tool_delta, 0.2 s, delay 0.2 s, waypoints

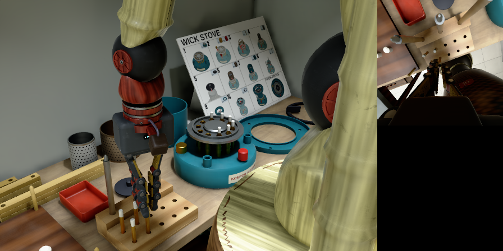R -78 453 568, -1 100 0, 91 1 42, 7. Camera 564, 0 46 89, 100 1 0

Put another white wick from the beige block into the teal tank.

R513513436499499500493
